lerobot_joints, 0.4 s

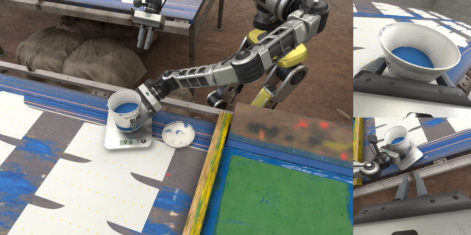R joints 114 42 -119 107 -99 33 33, 540 -91 192, 53 45 -72, 64 -77 0, 20. L joints 80 14 -115 66 7 -53 -69, 700 102 68, 94 8 -34, 8 -100 0, 105. Torso joints 379. Camera 827 805 858, -27 -59 -76, -89 45 -3
{"right_j1.pos": 114.0, "right_j2.pos": 42.3, "right_j3.pos": -118.8, "right_j4.pos": 106.8, "right_j5.pos": -99.1, "right_j6.pos": 33.3, "right_j7.pos": 32.7, "right_grip.pos": 18, "left_j1.pos": 80.5, "left_j2.pos": 14.2, "left_j3.pos": -114.6, "left_j4.pos": 66.2, "left_j5.pos": 7.1, "left_j6.pos": -53.2, "left_j7.pos": -69.0, "left_grip.pos": 96, "t1.pos": 379.1}

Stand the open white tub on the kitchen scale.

{"right_j1.pos": 114.0, "right_j2.pos": 42.3, "right_j3.pos": -118.8, "right_j4.pos": 106.9, "right_j5.pos": -99.2, "right_j6.pos": 33.3, "right_j7.pos": 32.8, "right_grip.pos": 18, "left_j1.pos": 79.5, "left_j2.pos": 13.8, "left_j3.pos": -114.7, "left_j4.pos": 65.1, "left_j5.pos": 6.1, "left_j6.pos": -53.0, "left_j7.pos": -68.2, "left_grip.pos": 86, "t1.pos": 379.3}
